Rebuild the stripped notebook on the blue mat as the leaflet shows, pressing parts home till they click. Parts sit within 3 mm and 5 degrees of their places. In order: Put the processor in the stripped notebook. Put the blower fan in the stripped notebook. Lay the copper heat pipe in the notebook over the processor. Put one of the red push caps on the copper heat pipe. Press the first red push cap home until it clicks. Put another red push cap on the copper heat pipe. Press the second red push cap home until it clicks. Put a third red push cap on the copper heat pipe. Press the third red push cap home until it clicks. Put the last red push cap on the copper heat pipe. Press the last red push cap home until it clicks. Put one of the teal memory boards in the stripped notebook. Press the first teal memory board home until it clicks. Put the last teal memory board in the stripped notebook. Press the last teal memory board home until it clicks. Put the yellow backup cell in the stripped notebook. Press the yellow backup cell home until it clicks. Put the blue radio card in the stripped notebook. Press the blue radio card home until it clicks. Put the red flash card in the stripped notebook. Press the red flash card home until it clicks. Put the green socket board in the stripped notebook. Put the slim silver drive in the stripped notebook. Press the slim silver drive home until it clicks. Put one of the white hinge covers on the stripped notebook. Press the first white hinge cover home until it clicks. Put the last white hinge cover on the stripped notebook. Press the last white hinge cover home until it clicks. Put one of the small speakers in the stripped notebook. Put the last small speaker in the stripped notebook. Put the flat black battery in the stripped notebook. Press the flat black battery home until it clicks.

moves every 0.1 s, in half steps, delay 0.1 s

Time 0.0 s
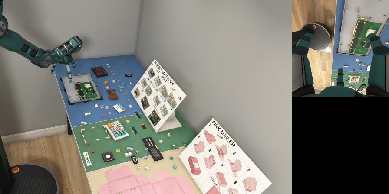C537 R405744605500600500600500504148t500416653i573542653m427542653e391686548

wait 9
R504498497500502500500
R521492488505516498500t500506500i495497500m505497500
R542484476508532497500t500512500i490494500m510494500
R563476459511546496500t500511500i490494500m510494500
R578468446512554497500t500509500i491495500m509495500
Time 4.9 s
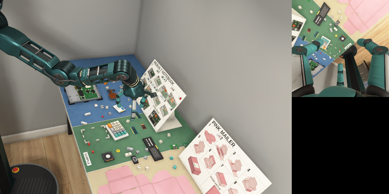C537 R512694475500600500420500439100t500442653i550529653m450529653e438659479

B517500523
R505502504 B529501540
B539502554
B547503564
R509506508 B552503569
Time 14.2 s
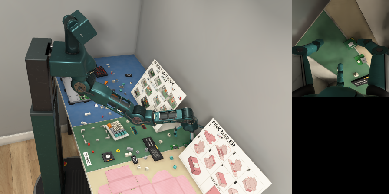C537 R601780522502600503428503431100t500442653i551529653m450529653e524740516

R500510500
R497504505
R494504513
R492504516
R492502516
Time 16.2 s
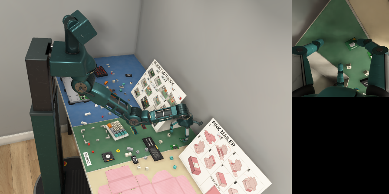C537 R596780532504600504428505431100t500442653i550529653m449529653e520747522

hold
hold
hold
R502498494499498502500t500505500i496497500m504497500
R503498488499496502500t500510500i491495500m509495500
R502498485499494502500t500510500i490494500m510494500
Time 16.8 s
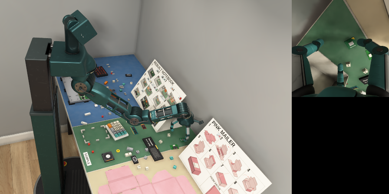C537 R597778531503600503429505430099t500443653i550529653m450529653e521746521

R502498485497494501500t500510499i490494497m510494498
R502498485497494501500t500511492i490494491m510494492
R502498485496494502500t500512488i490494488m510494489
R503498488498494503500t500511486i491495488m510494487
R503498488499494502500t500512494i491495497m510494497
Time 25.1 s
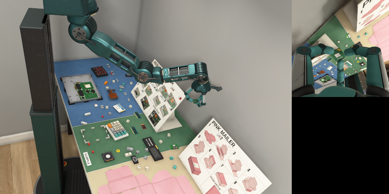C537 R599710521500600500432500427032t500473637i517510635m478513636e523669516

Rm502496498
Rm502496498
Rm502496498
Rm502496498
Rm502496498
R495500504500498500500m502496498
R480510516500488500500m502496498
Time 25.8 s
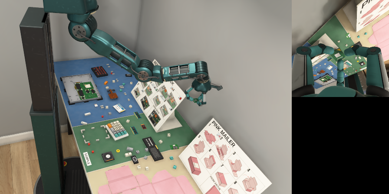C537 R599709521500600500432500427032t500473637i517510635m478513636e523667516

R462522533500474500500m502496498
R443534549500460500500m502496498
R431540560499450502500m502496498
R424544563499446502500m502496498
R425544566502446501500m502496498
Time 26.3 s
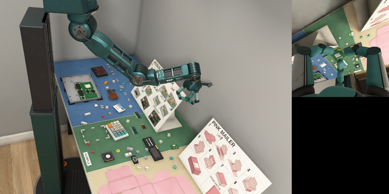C537 R588715530500600499454500411032t500473637i517510635m478513636e517678520

R423546565502446501500m502496498
R423544565501446503500t500503498m502496499
R424544563501446503500m502496499
R426546567500446500500m502496498
R434546574502448497500m503496498
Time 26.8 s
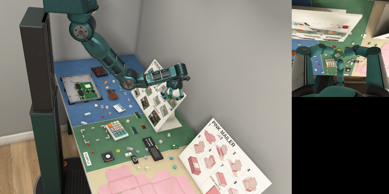C537 R568727547500600500502500400032t500473637i517510635m477513637e505690528

R440546578504452493500m503496498
R444546580504454490500m503496498
R443546582504454490500m503496498
R441544581504452490500m503496498
R437546576503452492500m503496498
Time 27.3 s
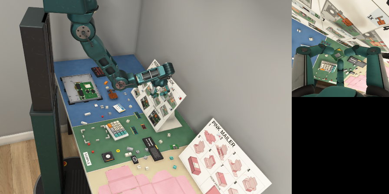C537 R551739568507600503545500411032t500473636i517510635m477513637e493698536

R434546574502452494500m503496498
R432546573499452494500m503496498
R431544570498452496500m503496498
R428544568498450496500t500502499m503496498
R426544564498448496500m503496498
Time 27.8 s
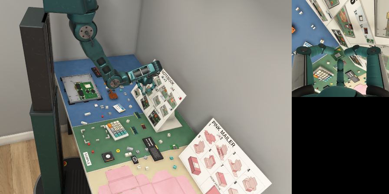C537 R534751588511599507579496439032t500473636i517510635m477513637e483702544

R422544562497448498500m503496498
R420544558496446500500t500503499m503496498
R417544556494444501500m503496498
R416542553493444503500m503496498
R414540549492444505500m503496498
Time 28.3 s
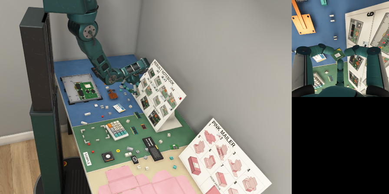C537 R513764604509599508599492485032t500473637i517510635m478513637e477702552

R415538540491444506500m503496498
R419534534491446506500m503496498
R434524522491456506500m503496498
R452514512491470506500m503496498
R476506504495486504500m503496498
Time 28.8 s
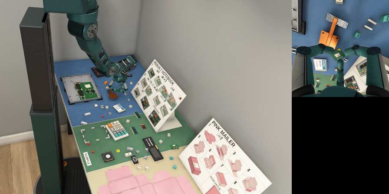C537 R492773614502600502594498533032t500473637i517510635m478513637e473698565

Rm503496498
R501500498m503496498
R501500498m503496498
Rm503496498 B500500501
Rm503496498 B500500509
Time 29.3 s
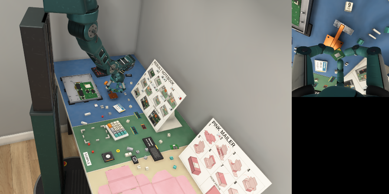C537 R489774614500600500592500539032t500473637i517510635m478513637e473697567

Rm503496498 B500500522
R499500502500498500500m503496498 B500500538
R497500501m503496498 B500500551
Rm503496498 B500500562
Rm503496498 B500500569
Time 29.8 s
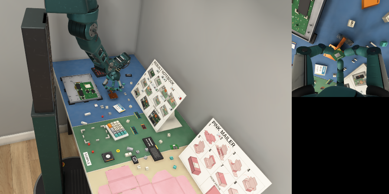C537 R479774620500600500588500548032t500473637i517510635m478513637e468697571

Rm503496498 B501500573
Rm503496498 B501500574
R500500500m503496498 B501500573
Rm503496498 B501500567
Rm503496498 B501500558
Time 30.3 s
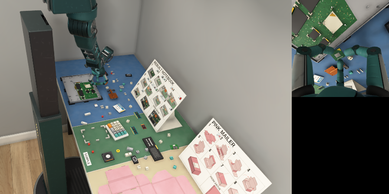C537 R452774630500600500572500570032t500473637i517510635m478513637e454697579

Rm503496498 B501500547
Rm503496498 B500500534
Rm503496498 B500500520
Rm503496498
R504498500m503496498
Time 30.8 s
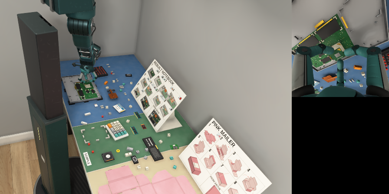C537 R434774632500600500560500580032t500473637i517510635m478513637e445697583

R504500500m503496498
Rm503496498
Rm503496498
Rm503496498
Rm503496498
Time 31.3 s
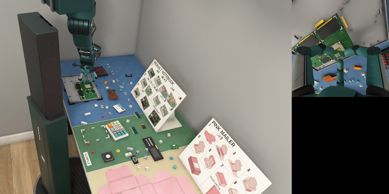C537 R435774632500600500560500580032t500473637i517510635m478513637e445697583

Rm503496498
Rm503496498
Rm503496498
Rm503496498
R500504500m503496498
R502510499m503496498
R502512499m503496498
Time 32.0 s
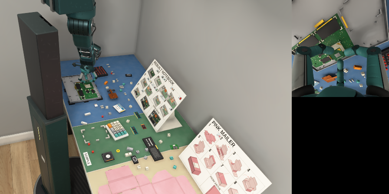C537 R435774632500600500560500580032t500473637i517510635m478513637e445697583

R502510499m503496498
R500510500m502496498
R500508500m502496498
R500506500m503496498
R500504500m503496498
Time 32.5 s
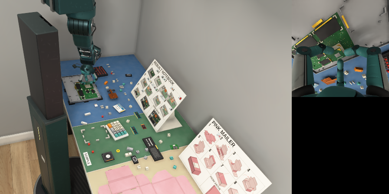C537 R435777632500600500560500580032t500473637i517510635m477513637e445696584

Rm503496498
Rm503496498
Rm503496498
Rm503496498
Rm503496498
R502504499m503496498
R501506497m503496498
R502506499m503496498
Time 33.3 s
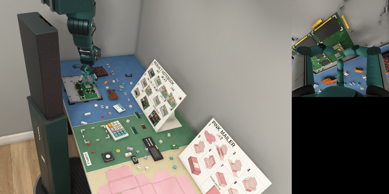C537 R435778632500600500560500580032t500473637i517510635m477513637e445696584

R502508499500498500500m503496498
R502508499m503496498
R500508500m503496498
R500508500m503496498
R500510500m503496498
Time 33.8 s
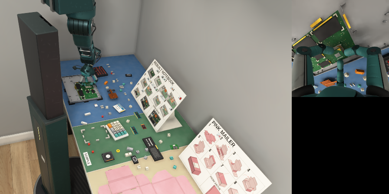C537 R436780631500600500559500580032t500473637i517510635m477513637e445695585

R500510500m503496498
R500508500m503496498
R500506500m503496498
Rm503496498
Rm503496498
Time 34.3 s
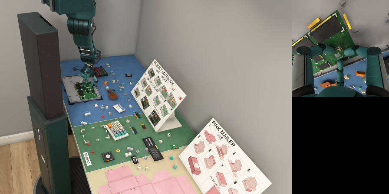C537 R436782631500600500559500580032t500473637i517510635m477513637e445694587

Rm503496498
Rm503496498
Rm503496498
Rt500502499m502497499
Rt500501499m501499499
Rt500499500m499500500
Ri501501500m499501500
Rt500498500i502501500m498501500
Rt500498500i506503501m498501500
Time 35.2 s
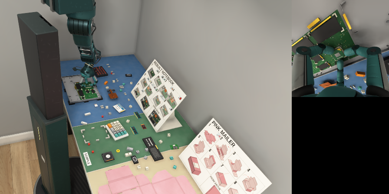C537 R436782631500600500559500580033t500473637i517510635m477513637e445694587

Ri506503501
hold
Ri503502501
R500498500t500501500
R500494500t500501500
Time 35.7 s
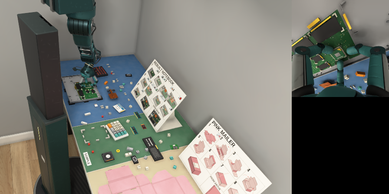C537 R436782631500600500559500580040t500471637i524514636m475514637e445694587

R500482500
R500472500
R501466497
R499466498
R500472500
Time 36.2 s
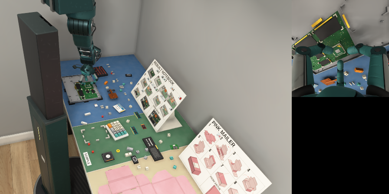C537 R436777631500600500559500581040t500472637i525514636m475514637e445697584

R499478503
R500486500
hold
R500500500
hold
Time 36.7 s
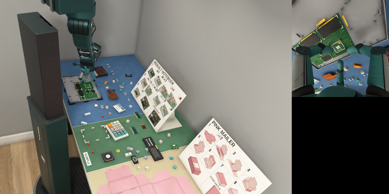C537 R436772631500600500559500580040t500472637i525514636m475514637e445698582

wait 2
Rt500498501i502501502m499501501
Rt500488509i511506510m490506509
Rt500468517i528516517m472516517
Rt500456514i536521514m463521514
Rt500461505i533519506m467519506
Rt500475499i523513499m477513499
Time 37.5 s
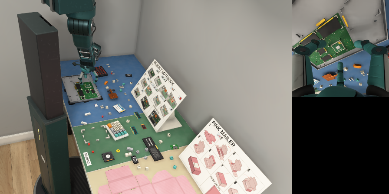C537 R436772631500600500559500580099t500441653i550529653m450529653e445698582

Rt500488498
hold
Rt500498500i502501500m498501500
R502500499500502500500t500504500i498499500m502499500
R510500502500514500500t500516500i493496500m507496500
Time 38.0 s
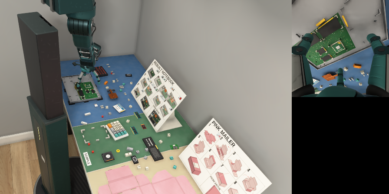C537 R436772631500600500559500580148t500415652i572542652m428542652e445698582

R520500503500528500500t500513500i489494500m511494500
R530500505500542500500t500510500i490494500m510494500
R538500507500554500500t500505500i490494500m510494500
R546500510500566500500t500504500i490494500m510494500
R552500509500572500500t500504500i490494500m510494500
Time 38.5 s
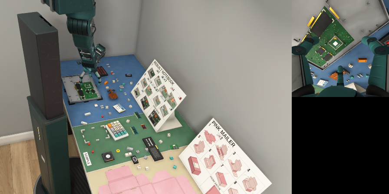C537 R441772633500600500580500560121t500432653i559534653m441534653e449699579

R554500508502576499500t500505500i490494500m510494500
R552502509502578499500t500507500i490494500m510494500
R549502508500572500500t500508500i491495500m509495500
R545500508500564500500t500509500i496498500m504498500
R538500507502554499500t500509500i497498500m503498500
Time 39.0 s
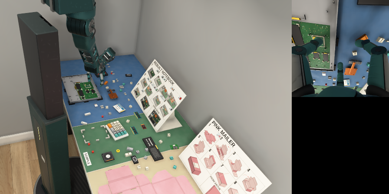C537 R455773635500600500600500496091t500441653i544526653m456526653e455702572

R530500505502542499500t500509500
R517500502500526500500t500500499i494497499m506497499
Rt500512498i480489496m520489496
Rt500501500i499499500m501499500
Rt500502500i505503501m495503501
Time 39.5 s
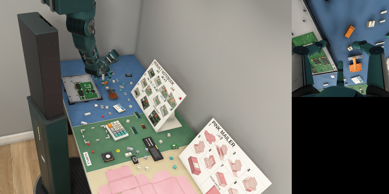C537 R461772636500600500593500464071t500451652i536521651m464521651e456704569

Rt500497501
B500500498
B499500494
B497500487
B496500480
